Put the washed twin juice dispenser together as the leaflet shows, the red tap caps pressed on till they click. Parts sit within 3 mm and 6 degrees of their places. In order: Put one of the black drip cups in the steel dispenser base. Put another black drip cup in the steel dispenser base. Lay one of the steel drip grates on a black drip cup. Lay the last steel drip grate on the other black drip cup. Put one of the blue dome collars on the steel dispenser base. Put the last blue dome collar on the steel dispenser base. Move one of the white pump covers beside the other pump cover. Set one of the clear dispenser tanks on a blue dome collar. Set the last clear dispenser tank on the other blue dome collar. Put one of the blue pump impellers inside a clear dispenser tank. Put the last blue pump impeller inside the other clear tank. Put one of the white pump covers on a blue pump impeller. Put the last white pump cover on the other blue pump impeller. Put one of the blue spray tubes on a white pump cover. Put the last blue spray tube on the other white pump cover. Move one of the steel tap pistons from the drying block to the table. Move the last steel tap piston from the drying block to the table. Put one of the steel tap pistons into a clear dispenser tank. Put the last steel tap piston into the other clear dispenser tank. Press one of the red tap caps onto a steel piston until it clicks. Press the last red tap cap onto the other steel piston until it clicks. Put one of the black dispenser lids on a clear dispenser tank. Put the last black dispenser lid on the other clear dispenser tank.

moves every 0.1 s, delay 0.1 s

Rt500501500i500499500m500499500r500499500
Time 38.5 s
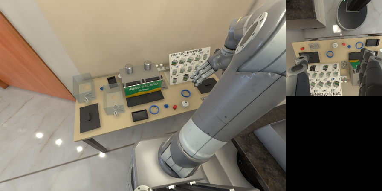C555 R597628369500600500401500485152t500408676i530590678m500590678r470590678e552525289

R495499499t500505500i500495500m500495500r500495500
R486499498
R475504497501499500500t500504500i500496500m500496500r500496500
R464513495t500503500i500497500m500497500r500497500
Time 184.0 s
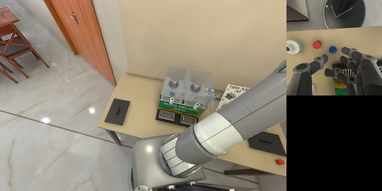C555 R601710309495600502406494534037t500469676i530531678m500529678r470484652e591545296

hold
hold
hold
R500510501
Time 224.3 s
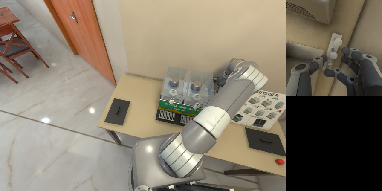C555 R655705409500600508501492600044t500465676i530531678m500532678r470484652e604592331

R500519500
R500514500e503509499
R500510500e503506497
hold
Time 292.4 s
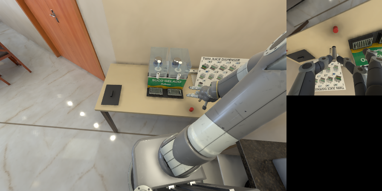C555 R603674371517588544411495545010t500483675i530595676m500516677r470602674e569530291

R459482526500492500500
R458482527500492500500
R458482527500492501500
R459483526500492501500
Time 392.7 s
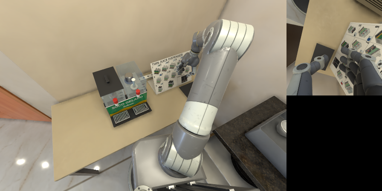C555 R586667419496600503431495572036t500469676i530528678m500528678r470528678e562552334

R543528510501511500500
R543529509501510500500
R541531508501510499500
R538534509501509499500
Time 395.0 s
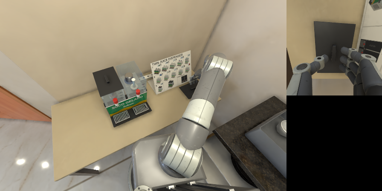C555 R622711427498600504456495590036t500469676i530528678m500528678r470528678e582594349

R500521502
R500519501
R500516499
R500510500
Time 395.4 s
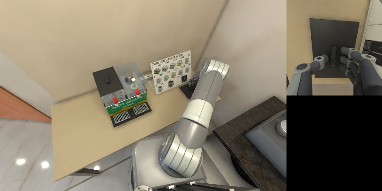C555 R622719427498600504456496590036t500469676i530528678m500528678r470528678e583600351

R500505500
hold
hold
hold
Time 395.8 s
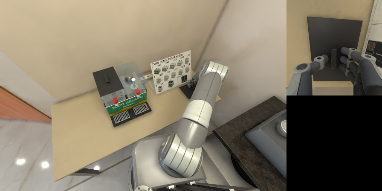C555 R622721427498600504456495590036t500469676i530528678m500528678r470528678e583601351

hold
R501500500
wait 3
Rt500505500i500494500m500495500r500495500
hold
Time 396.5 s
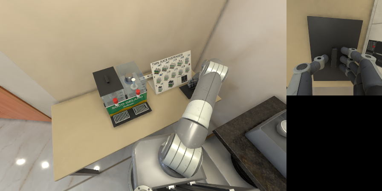C555 R623721427498600504456495590034t500470676i530527678m500528678r470527678e583601351

Rt500505500i500494500r500495500
Rt500505500i500494500m500495500r500495500
Rt500505500i500494500r500495500
Rt500505500i500494500m500495500r500495500
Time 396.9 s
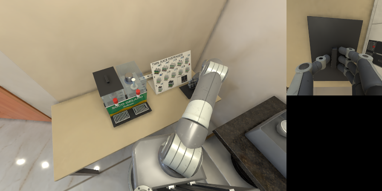C555 R623721427498600504456495590022t500476676i530520678m500521678r470521678e583601351

Rt500505500i500494500m500495500r500494500
Rt500505500i500494500m500495500r500495500
Rt500502500i500499499m500495500r500494500
Rt500500499m500495500r500499499
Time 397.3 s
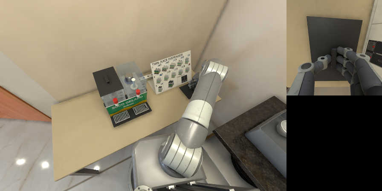C555 R623721427498600504456495590014t500479677i530516679m500516678r470516679e583601351

R500500500t500503499i500497499m500500499r500498499
Rt500512496i500492498m500497498r500495498
Rt500520492i500488497m500493497r500490497
Rt500525489i500486495m500488496r500487495
hold
Rt500524489r500487495
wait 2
R500489500
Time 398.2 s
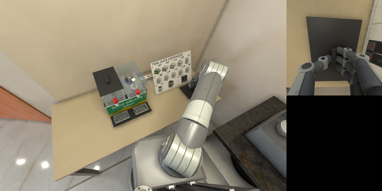C555 R623721427498600504456495590010t500481676i530514678m500515678r470515678e583602351

R499478500
R497464500500501500500
R494455499500502500500
R490449499500503500500
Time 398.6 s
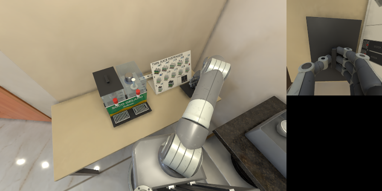C555 R622710427498600504457495590010t500481676i530514678m500515678r470515678e581590349

R485449497500504500500
R481451497499506500500
R477453497499507500500
R473455496499508500500
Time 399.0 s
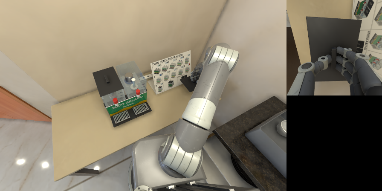C555 R615688426498600505464495593010t500481676i530514678m500515678r470515678e574572344

R470456495500509500500
R467459495500510501500
R464462495499511501500
R462465495499512500500
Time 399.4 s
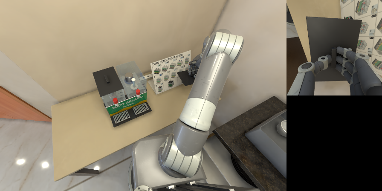C555 R601669424499600506478494597010t500481676i530514678m500515678r470515678e563557338

R460466494499512500500
R458468494499513501500
R457471494500513500500
R455474494500513500500
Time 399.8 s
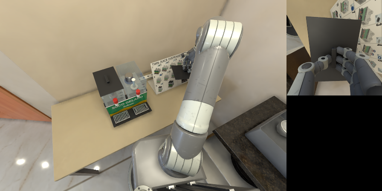C555 R583655421500600505498495600010t500481676i530514678m500515678r470515678e550546331

R454475493499514500500
R454477493499514500500
R453479493499515501500
R453481492500515501500
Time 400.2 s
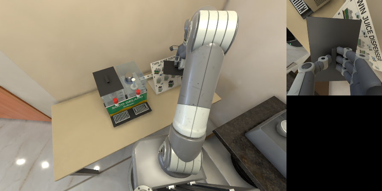C555 R563644418501600505519495598010t500481676i530514678m500515678r470515678e539539324

R452483493500514500500
R451484493499515500500
R450485493499515500500
R450487493500515500500
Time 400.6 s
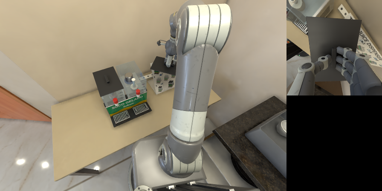C555 R541637415502600505542495591010t500481676i530514678m500515678r470515678e530535318

R450489492500515501500
R450490492500516501500
R450492492500516500500
R449494492500515500500
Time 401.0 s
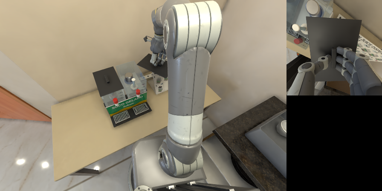C555 R518632411503600505563495578010t500481676i530514678m500515678r470515678e522533314

R449495493500515500500
R449498493499516501500
R449501493499516501500
R451506493500515500500
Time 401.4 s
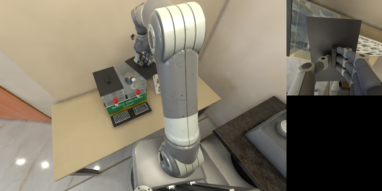C555 R495631408504600503580495560010t500481676i530514678m500515678r470515678e513535313

R455510493501513500500
R469513495500510501500
R484513497500506501500
R495509499
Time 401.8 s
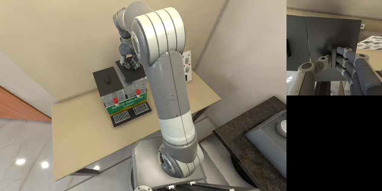C555 R478636405504600502589495545010t500481676i530514678m500515678r470515678e507538315

hold
hold
hold
R500504501501501501500
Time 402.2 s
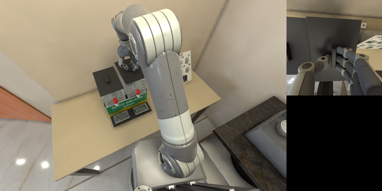C555 R477638405504600503590495544010t500481676i530514678m500515678r470515678e507538315

R500510501501502502500
R500511500501502502500
R500508500
R502505500
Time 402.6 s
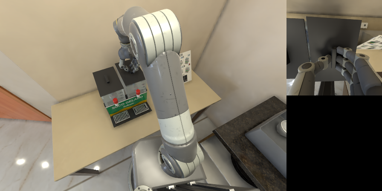C555 R477642405502600504591497542010t500481676i530514678m500515678r470515678e506538315

R503503499
R502503499500500499500
R500503499500500497500
R499504500500500497500
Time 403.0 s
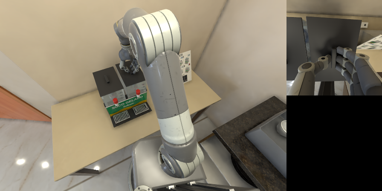C555 R478644405504600504591495542010t500481676i530514678m500515678r470515678e506539316

R499504500500500498500
hold
hold
R500499500
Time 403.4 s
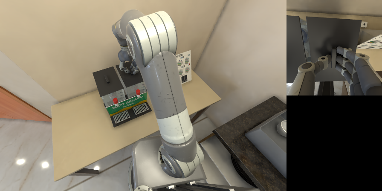C555 R477645405506600504591493542010t500481676i530514679m500515678r470515678e505539316

hold
R500500500t500518492i500490496m500491496r500490496
Rt500506498i500497499m500497499r500497499
Rt500499500i500501500m500501500r500501500
Rt500498500i500502500m500502500r500502500
Rt500497500i500503500m500503500r500503500
Rt500496500i500504500m500504500r500504500
Rt500490500i500510500m500509500r500509500
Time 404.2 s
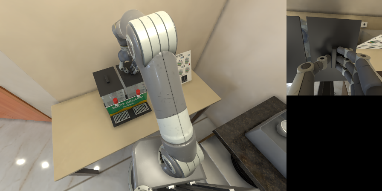C555 R477645405506600504591493542017t500478676i530518679m500518678r470519678e505539316

Rt500489499i500509499
Rt500490499
hold
Rt500501500i500501500
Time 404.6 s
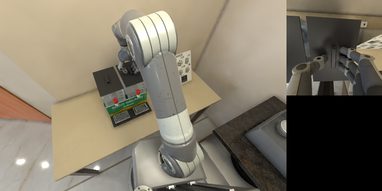C555 R477645405506600504591493542035t500467675i530527678m500526678r470526679e505539316

Rt500504500
hold
hold
hold
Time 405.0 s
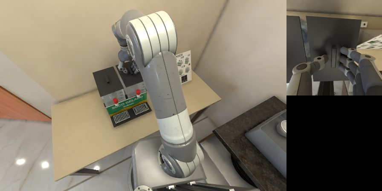C555 R477645405506600504591493542032t500471675i530527678m500526678r470526679e505539316

R501489500t500495501i500505500m500506500r500505500
R502476498t500487501i500513500m500514500r500514500
R504464492t500482500i500518500m500518500r500518499
R507458484
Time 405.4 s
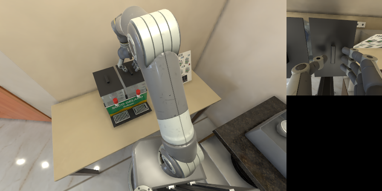C555 R478636404506600504591493542054t500461676i530538678m500538678r470538678e507536312

R513464472t500491500
R519474461m500503500r500503500
R522483455
R522487453
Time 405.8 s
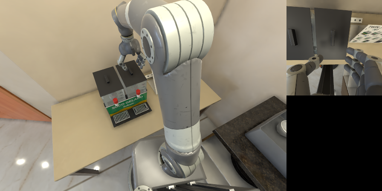C555 R486623388505600505591493542069t500453676i530545678m500545678r470545678e517527296

R522488454
R521489457
R516492466
R511495477
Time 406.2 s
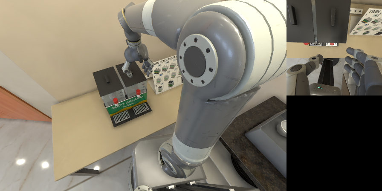C555 R494618370505600505591493542069t500452676i530545678m500545678r470545678e529522280

R505498489499500499500
hold
R500500500
hold
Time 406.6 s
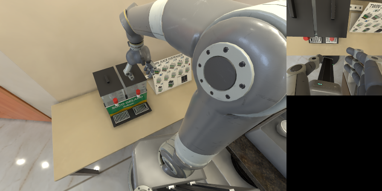C555 R496618367506600504591493542069t500452676i530545678m500545678r470545678e531522277

hold
hold
hold
hold
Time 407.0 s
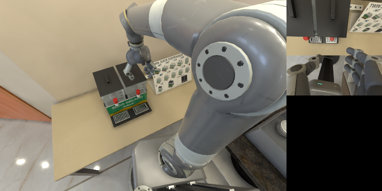C555 R496618367506600504591493542069t500452676i530545678m500545678r470545678e531522277

hold
hold
hold
hold
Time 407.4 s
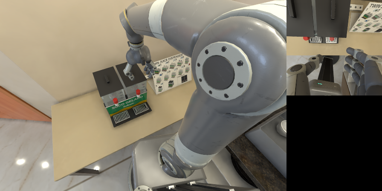C555 R496618367506600504591493542069t500452676i530545678m500545678r470545678e531522277

done
